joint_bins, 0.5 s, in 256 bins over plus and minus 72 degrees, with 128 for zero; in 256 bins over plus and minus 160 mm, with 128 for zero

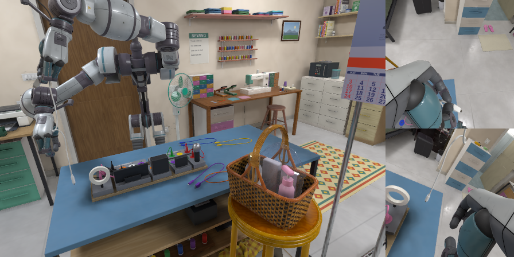R joints 55 56 -31 109 48 -78 34, 717 -353 188, 0 2 -100, 100 0 0, 9, tips 24 37 133, 26 79 136, 8 54 93. L joints 124 0 -87 55 94 -79 97, 825 -271 501, -19 -59 -78, -79 -38 48, 0, tips 24 -49 133, 28 -70 136, 9 -55 80. Torso joints 518. Base. Camera 1617 83 576, -92 16 -35, 19 98 -4

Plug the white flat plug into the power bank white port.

127 129 128 129 127 128 128 18 128 128 128 128 128 128 128 128 128 128 128 128 128 128 127 128 1 127 129 128 128 127 128 128 128 129 128 128 128 128
